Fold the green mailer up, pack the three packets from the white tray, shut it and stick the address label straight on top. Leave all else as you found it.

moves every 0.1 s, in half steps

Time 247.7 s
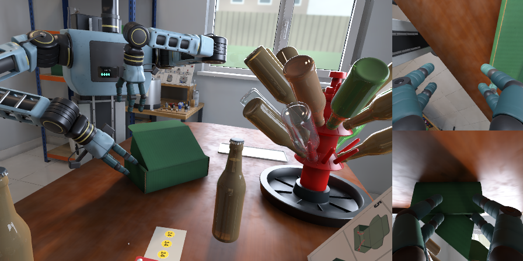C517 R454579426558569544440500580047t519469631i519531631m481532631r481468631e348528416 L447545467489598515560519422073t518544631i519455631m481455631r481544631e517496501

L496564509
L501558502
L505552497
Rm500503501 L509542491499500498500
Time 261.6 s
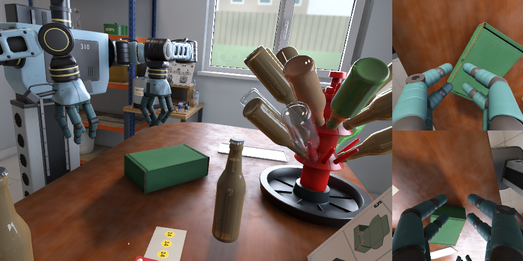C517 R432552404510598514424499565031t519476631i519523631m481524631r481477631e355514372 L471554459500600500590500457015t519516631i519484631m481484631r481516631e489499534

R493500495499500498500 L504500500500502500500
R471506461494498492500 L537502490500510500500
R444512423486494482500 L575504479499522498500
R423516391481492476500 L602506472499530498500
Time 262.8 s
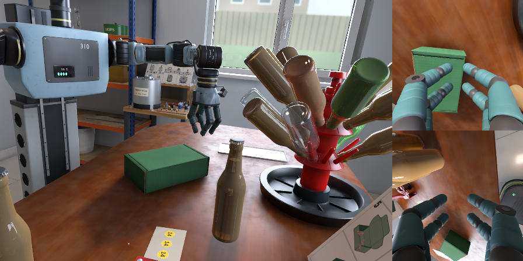C517 R399560355545589491424543550032t519476631i519524631m481524631r481476631e306500390 L510557448501600498567498426015t519516631i519484631m481484631r481516631e488502522

R409518374475492474500e458488544 L505500502499502498500
R409518374475492473500e473500530
R410518375475492474500e481516519
R409520374475492474500 L499500503
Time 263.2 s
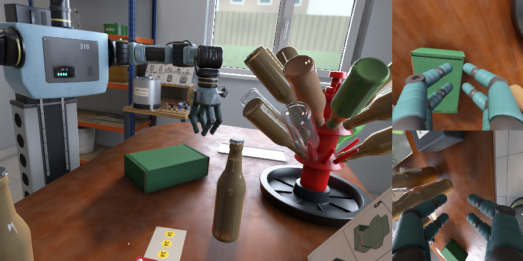C517 R385563334558580483430559540032t519476631i519524631m481524631r481476631e300499396 L511557448502600498567498426015t519516631i519484631m481484631r481516631e488503522

R410520375477492474500
R412520374476492472500
R415520375476490472500
R417524374477490474500
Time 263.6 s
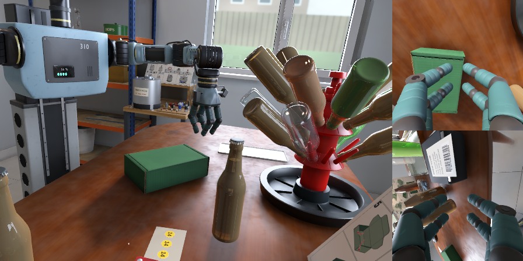C517 R370566314571567478439574529032t519476631i519524631m481524631r481476631e302505394 L511557448502600498567497426015t519516631i519484631m481484631r481516631e488503522

R426526379478492475500
R463532398481494481500
R501534423484496486500
R521524453
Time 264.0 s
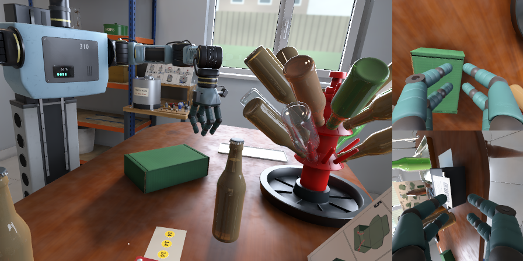C517 R364572297578557475447582520032t519476631i519524631m481524631r481476631e315510383 L511557447502600498567497426015t519516631i519484631m481484631r481516631e488503522

hold
hold
hold
hold
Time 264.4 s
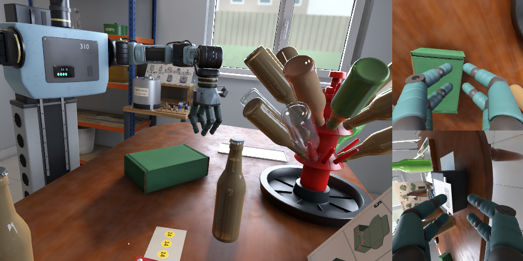C517 R365573295579556474447583518032t519476631i519524631m481524631r481476631e320511380 L511557448502600498567497426015t519516631i519484631m481484631r481516631e488503522

hold
hold
hold
R503494505
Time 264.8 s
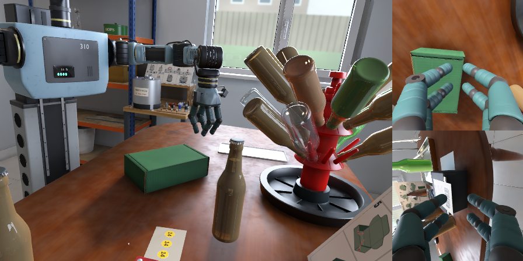C517 R366573295579556474447583518032t519476631i519524631m481524631r481476631e320511380 L511557448502600498567498426015t519516631i519484631m481484631r481516631e488503522

hold
R503494505
hold
hold
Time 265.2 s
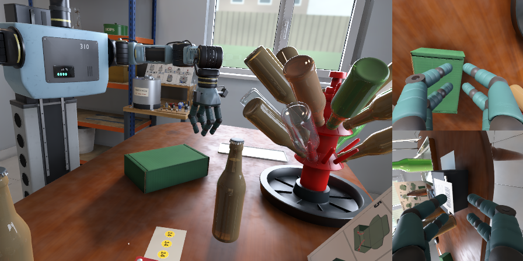C517 R366573296579556474447583518032t519476631i519524631m481524631r481476631e320510380 L511557448502600498567498426015t519516631i519484631m481484631r481516631e488503522

hold
R518504500
R535510498
R548514493
R548512493
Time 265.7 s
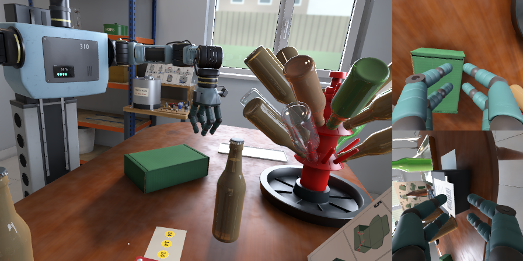C517 R370574295579556474447583518032t519476631i519524631m481524631r481476631e323511379 L511557448502600498567498426015t519516631i519484631m481484631r481516631e488503522

R544508493
R537502494
hold
R513496500
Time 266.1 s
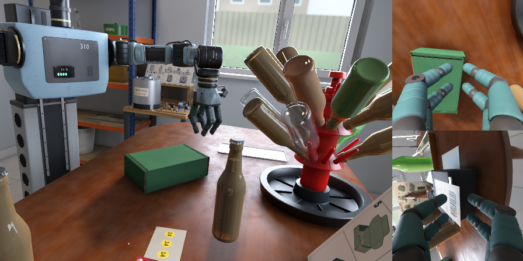C517 R377576293579556474447583518032t519476631i519524631m481524631r481476631e327512377 L511557447502600498567498426015t519516631i519484631m481484631r481516631e488503522

hold
hold
hold
R499498503
hold
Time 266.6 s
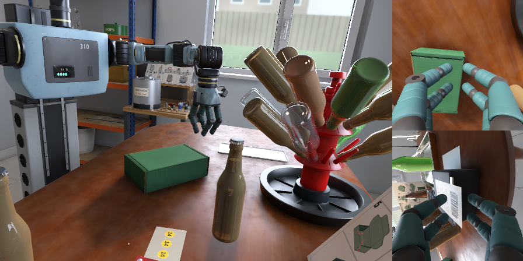C517 R377576293579556474447583518032t519476631i519524631m481524631r481476631e327512377 L511557448502600498567498426015t519516631i519484631m481484631r481516631e488503522

Rt500505500i500495500m500495500r500505500
hold
Rt500505500m500495500r500505500
Rt500505500i500495500m500495500r500505500
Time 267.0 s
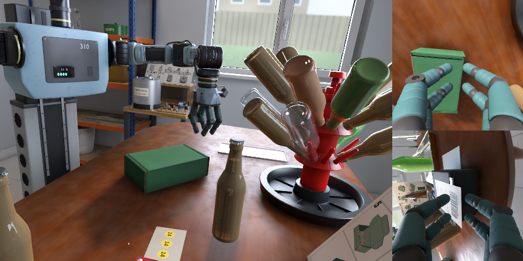C517 R377576293579556474447583518022t519481631i519519631m481519631r481481631e327512377 L511557448502600498567498426015t519516631i519484631m481484631r481516631e488503522

Rt500505500i500496500m500495500r500505500
Rt500505500i500496500m500495500r500505500
Rt500505500i500495500m500495500r500505500
Rt500505500m500495500r500505500
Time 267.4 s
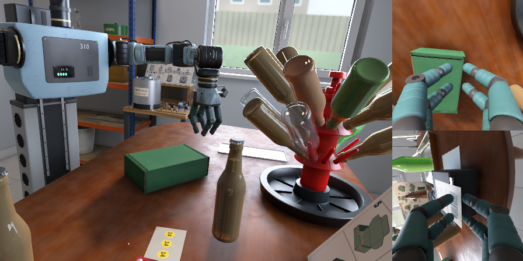C517 R377576293579556474447583518011t519487631i519514631m481514631r481487631e327512377 L511557448502600498567498426015t519516631i519484631m481484631r481516631e488503522

Rt500505500i500496500m500495500r500505500
Rt500505500i500495500m500495500r500505500
Rt500505500m500495500r500505500
Rt500505500i500495500m500495500r500505500
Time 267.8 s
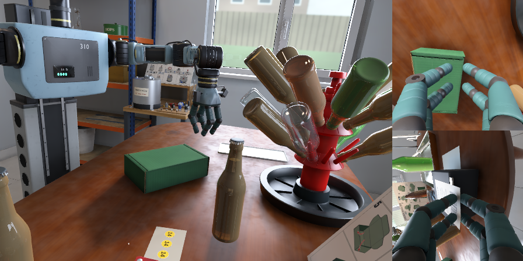C517 R377576293579556474447583518002t518492631i519510631m481509631r481491631e327512377 L511557448502600498567498426015t519516631i519484631m481484631r481516631e488503522

Rt500501500i500495500m500499500r500503500
Rt500506497i500490496m500490495r500510495
Rt500518489i500474483m500472482r500527482
Rt500528480i500462468m500460467r500539467
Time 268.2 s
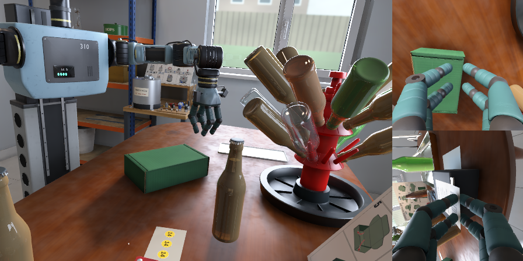C517 R377576293579556474447583518000t519494630i519506630m481507630r481495630e327512377 L511557448502600498567498426015t519516631i519484631m481484631r481516631e488503522

Rt500529478i500461465m500459464r500540464
Rt500528480i500462466m500460465r500539466
R496500505t500527481r500538467
R492490506
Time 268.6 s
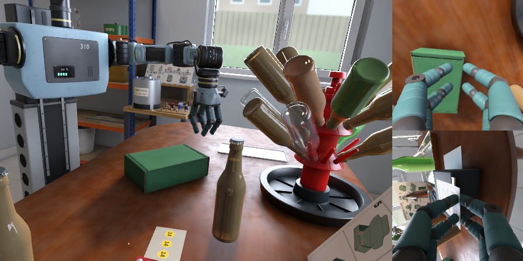C517 R378575293579555474448583518000t519496629i519506630m481506630r481496629e328512376 L511557448502600498567498426015t519516631i519484631m481484631r481516631e488503522

R486478507
R480468510
R474462511
R477458512
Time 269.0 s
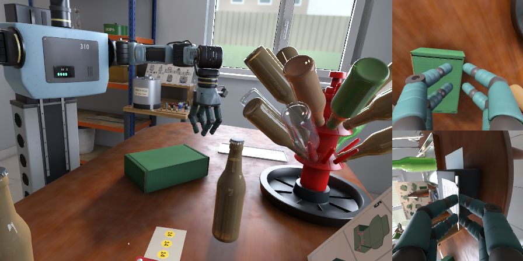C517 R374571294579556474447583518000t519496629i519505629m481505630r481496629e323510378 L510557448502600498567497426015t519516631i519484631m481484631r481516631e488502522

R482460509
R486460507
R484460508
R482458509
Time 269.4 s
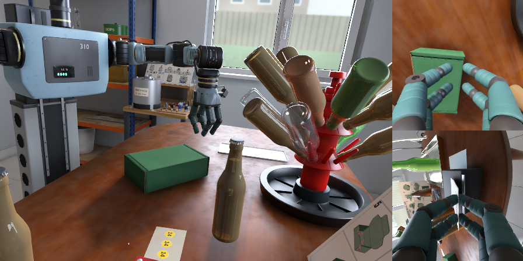C517 R372565295578556474447583518000t519496629i519505629m481505630r481496629e318509381 L511557447502600498567498426015t519516631i519484631m481484631r481516631e488503522

R480458510
R474452511500500504500
R467444515502500508500
R461438516503500510500
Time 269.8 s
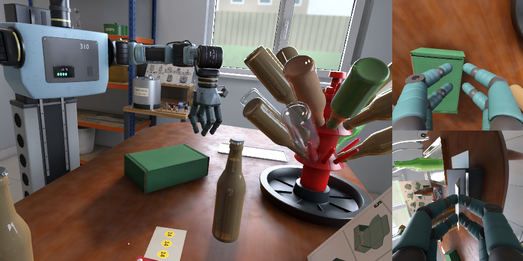C517 R368557296577558474445581519000t519496629i519505629m481505630r481496629e313509384 L511557447502600498567498426015t519516631i519484631m481484631r481516631e488503522

R465438523504500512500
R498446548506504515500
R537454575507508519500
R569458597508512520500
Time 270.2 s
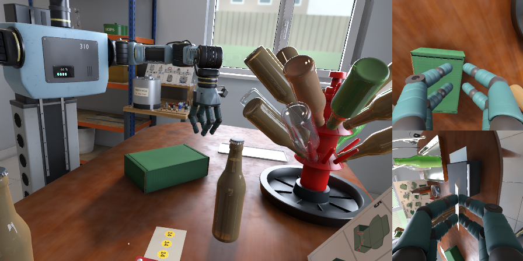C517 R368549304571566474438575523000t519496629i519505629m481505630r481496629e306509390 L511557447502600498567498426015t519516631i519484631m481484631r481516631e488503522

R582460606509512522500
R589464610509512522500
R589466611509512522500
R589468611510512524500
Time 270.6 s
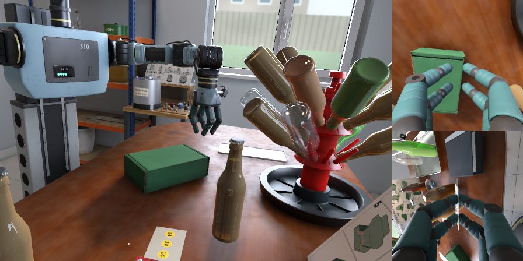C517 R382544321559576473431565532000t519496629i519505629m481505630r481496629e301505395 L511557448502600498567498426015t519516631i519484631m481484631r481516631e488503522

R589468611509512522500
R589472611510512520500e525496474
R589476611508512516500
R589484611506512512500t500526482m500461465
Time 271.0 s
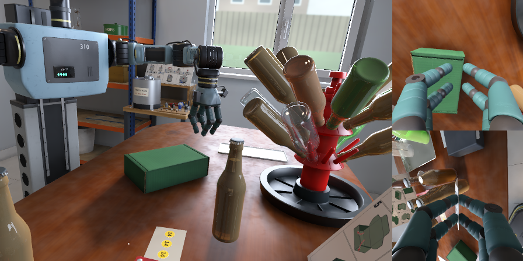C517 R396540338549583473427556540000t519496629i519505629m481505630r481496629e303503393 L511557448502600498567498426015t519516631i519484631m481484631r481516631e488503522

R588490612505512509500
R589496614505514504500
R589498614503514501500
R589500614503514501500
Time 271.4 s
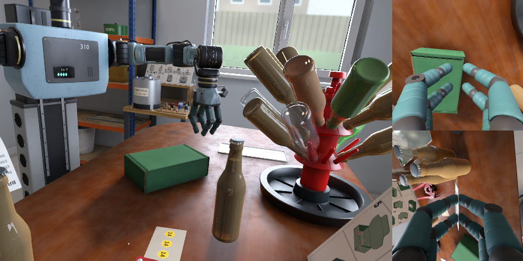C517 R411539356544585470429553546000t519496629i519505629m481505630r481496629e311503386 L511557448502600498567498426015t519516631i519484631m481484631r481516631e488503522

R589500614500512500500
R588502612501512502500
R588500612500512500500e624512444
R588500612503514501500e641510451
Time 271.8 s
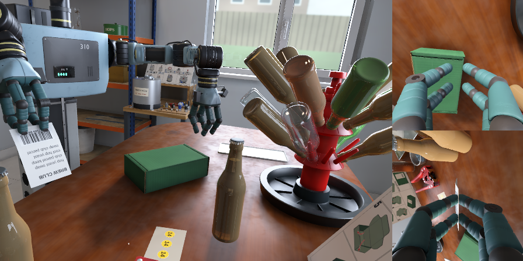C517 R425540374540586468431552551000t519496629i519505629m481505630r481496629e327506377 L511557448502600498567498426015t519516631i519484631m481484631r481516631e488503522

R589500614502514499500e651504462
R589500614503512501500
R588500612500512500500
R588502612498512501500
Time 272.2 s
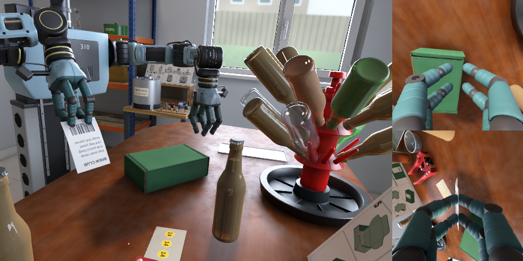C517 R440540392537586465435551557000t519496629i519505629m481505630r481496629e352507371 L511557448502600498567498426015t519516631i519484631m481484631r481516631e488503522

R587506615497512499500
R586514613494512497500
R584522614492512493500
R584528614488512490500e645492567
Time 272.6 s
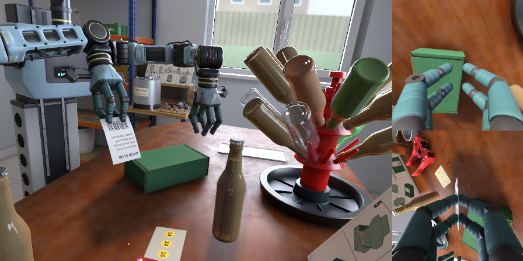C517 R454543409536584460440554560000t519496629i519505629m481505630r481496629e379508377 L511557448502600498567498426015t519516631i519484631m481484631r481516631e488503522

R584530614487512489500e634476579
R583532612485512488500e629464595
R584534610484512486500e619476607
R581534609484512486500e609478619
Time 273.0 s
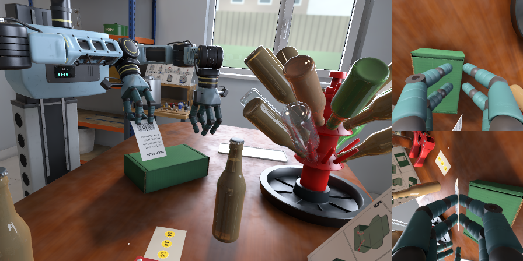C517 R467547425537579451447561559000t519496629i519505629m481505630r481496629e401503391 L511557448502600498567498426015t519516631i519484631m481484631r481516631e488502522

R580534607485510488500e596482628
R574530599487510489500e579494626
R564526584490508489500e557504610
R543516557494504492500 Le499500498
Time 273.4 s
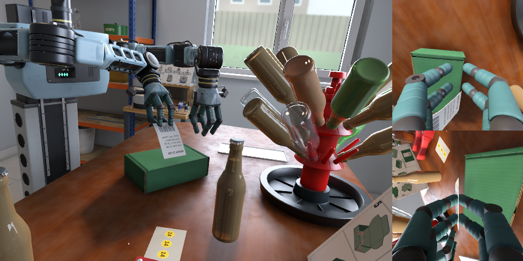C517 R481553442537572441456570556000t519496629i519505629m481505630r481496629e415502411 L511557448502600498567497426015t519516631i519484631m481484631r481516631e488503522

Re515504537
R506502508 Le499496498
Re499506498
hold
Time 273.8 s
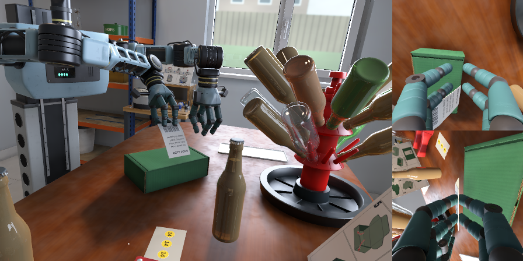C517 R483553445539571441456571556000t519496629i519505629m481505630r481496629e417502416 L511557448502600498567497426015t519516631i519484631m481484631r481516631e488503522

hold
hold
R496506500
R493514499
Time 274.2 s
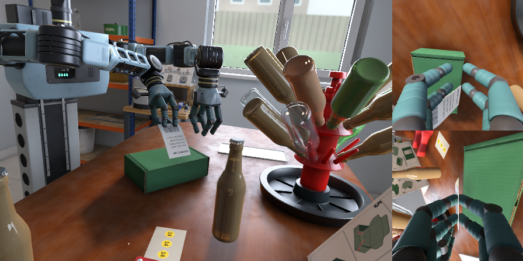C517 R483554445539571441456571556000t519496629i519505629m481505630r481496629e417502416 L511557448502600498567497426015t519516631i519484631m481484631r481516631e488503522

R493520499
R491522500t500525483m500461464r500538468
R489526508501502497500
R481532516 L491500496
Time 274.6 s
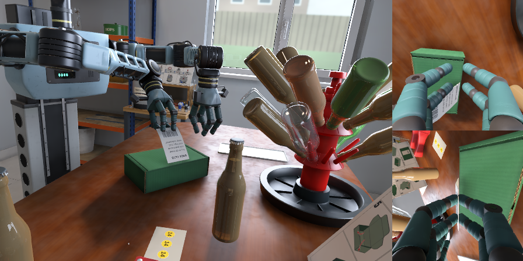C517 R481558445539571441457571556000t519496629i519505629m481505630r481495630e417504416 L511557448502600498567498426015t519516631i519484631m481484631r481516631e488503522

R478536523 L467504475
R479540524502500499500 L437508452
R480542522502500499500 L413512432
R482544518504502498500 L402512425e480496436
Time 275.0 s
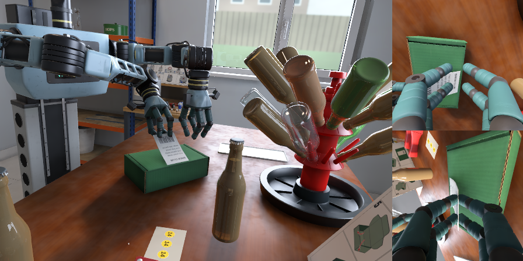C517 R479565449539571441458571557000t519496629i519505629m481505630r481495630e418508418 L502558440502600498567498426015t519516631i519484631m481484631r481516631e487503518

R483546515 L400514424e477498433
R487544514 L406512427
R489532510501500497500 L430508448
L460504471
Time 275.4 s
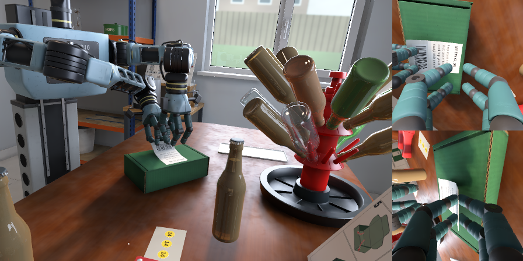C517 R477571451539571441459571558000t519496629i519505629m481505630r481495630e418512420 L488560430502600499567498426015t519516631i519484631m481484631r481516631e483503508

hold
hold
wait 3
R497498499
R494500497 L497498499
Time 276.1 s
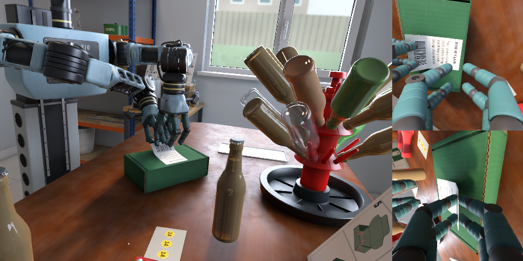C517 R477572451540571441459571558000t519496629i519505629m481505630r481495630e418512420 L487561429502600498567498426015t519516631i519484631m481484631r481516631e482503507

hold
hold
hold
hold
L498516517
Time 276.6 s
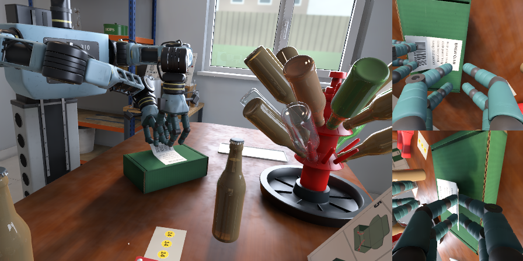C517 R476572451540571441459571558000t519496629i519505629m481505630r481495630e418512419 L487560429502600498567498426015t519516631i519484631m481484631r481516631e482503506

L499534532
L501552540500498500500
L499558537
L500558525
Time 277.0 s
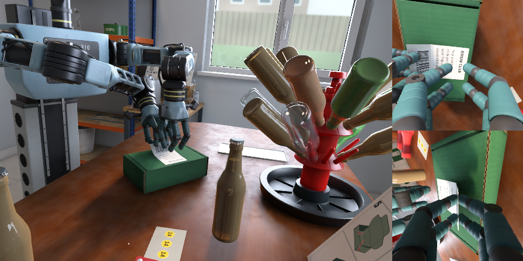C517 R476572451540571441459571558000t519496629i519505629m481505630r481495630e418512419 L487567434502600498567497426015t519516631i519484631m481484631r481516631e484506511

L498554514
L497546506
L498536501
L497522499
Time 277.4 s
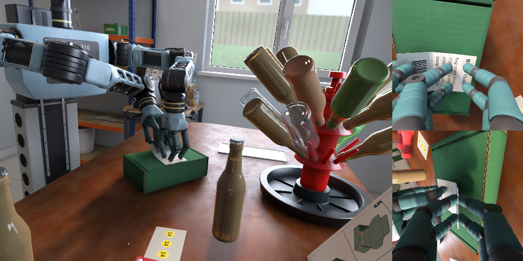C517 R476572451540571441459571558000t519496629i519505629m481505630r481495630e418512419 L487575436502600498568498426015t519516631i519485631m481484631r481516631e485509513

hold
Lm500499500
Li500498501
hold
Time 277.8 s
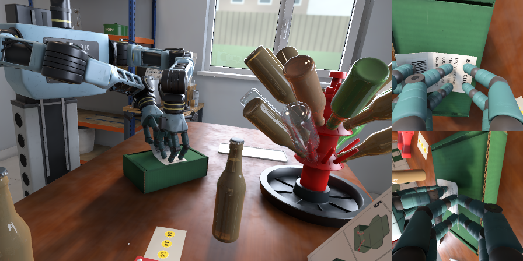C517 R476572451540571441459571558000t519495629i519505629m481505630r481495630e418512419 L487575436502600498568497426014t519516631i519485630m481485631r481516631e485510512

Lt499501500i500498502
Lm500498501
Li500497502
Rt500514493i500478486m500477485r500522486
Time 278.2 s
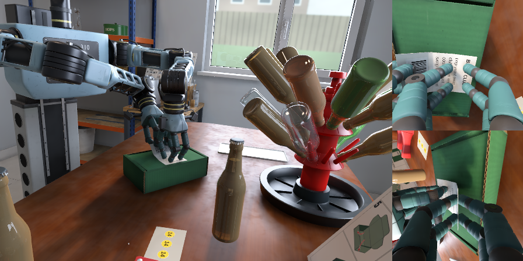C517 R476572451540571441459571558000t519495629i519505629m481505630r481495630e418512419 L487575436502600499568498426015t518516631i519485630m481485631r481516631e485510512

Rt500499500i500500501m500501500r500500499 Lr500501500
Rt500498500i500502500m500502500r500498500
Rt500496500i500504500m500504500r500496500 Lt500501500i500496503r500501501
Rt500492500i500508500m500508500r500491500
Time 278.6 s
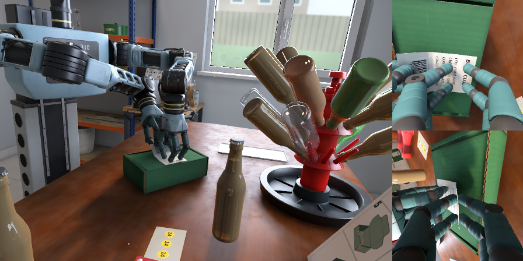C517 R476572451540571441459571558000t519492630i519508630m481508631r481493630e418512419 L487575436502600498568498426015t518516631i519485631m481484631r481516631e485510512

Rt500490501i500510501m500510500r500491501
Rt500493501i500507501m500509500 Lm500498501
Rm500507500r500496501 Li500495502
Lt500499500m500498501
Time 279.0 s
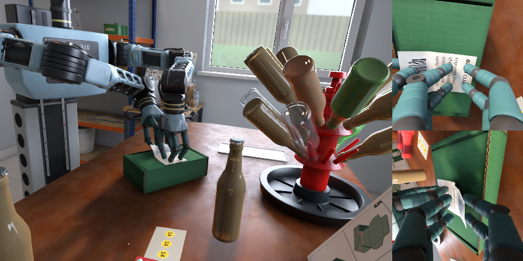C517 R476572451540570441459571558016t519484631i519516631m481518631r481485631e418512419 L487575436502600499568498426016t518517631i519485631m481484631r481516631e485510512

Lr500502500
hold
Rm500500499r500499500 Li500495502
R498498501m500499499 Li500494502r500502501
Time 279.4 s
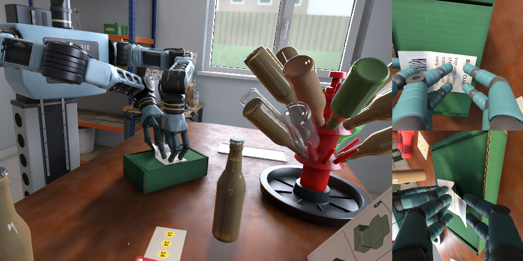C517 R476572451540570441459571558017t519484631i519517631m481520631r481484631e418512419 L487575436502600498568498426015t518516631i519485631m481484631r481516631e485510512

hold
R497498504501500502500m500498500 Lt501500500
R489494513507500505500m500498500
R481490524512500510500m500498500
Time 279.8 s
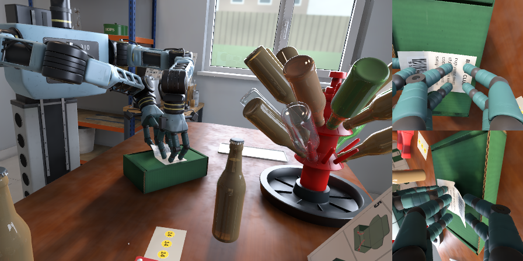C517 R476572451539571442459570558017t519484631i519517631m481519631r481484631e418512419 L487575436502600498568498426015t519516631i519484631m481484631r481516631e485510512

R473486534518500513500m500498499 Li500494502
R466482534521500514500m500498499 L498512501r500502501
R449482502529504512500
R435482462537510510500 Li500499501
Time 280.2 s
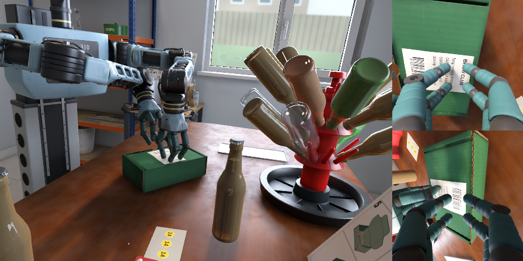C517 R471570456534580450455560566017t519484631i519517631m481517631r481483631e417512417 L487575436502600498568498426019t519516631i519481632m481483632r481517631e485510512

R421480431543514509500 Li500499501m500500501
R415478418545516508500 Li500500501m500501500
R411478416547518507500
R411478416547518507500 Li500501501
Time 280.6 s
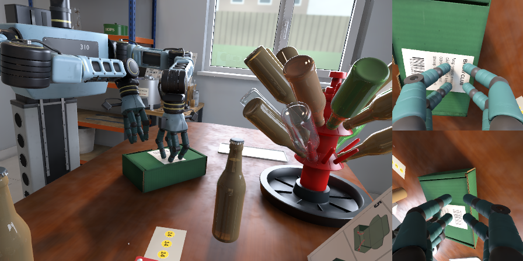C517 R457567445527591469458540581017t519484631i519517631m481517631r481483631e405513396 L487575436501600498568498426019t519516631i519481632m481483632r481516631e485510512

R410480414545518508500
R410480414545518508500 Li500502500r500501500
R411480416545518508500
R416480420545518508500 Li500503500m500501499
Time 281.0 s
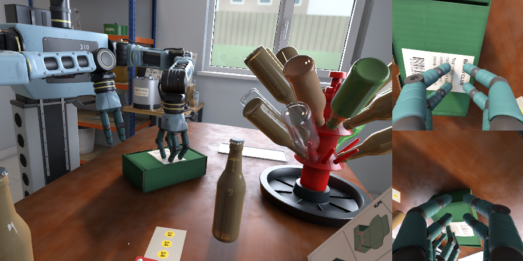C517 R443563432522597491466516592017t519484631i519517631m481517631r481483631e382516379 L487575436502600498568498426018t519516631i519482631m481483632r481517631e485510512

R438486442532512506500
R466492468518508504500 Li500503500m500501499
R487498489
Li500504500
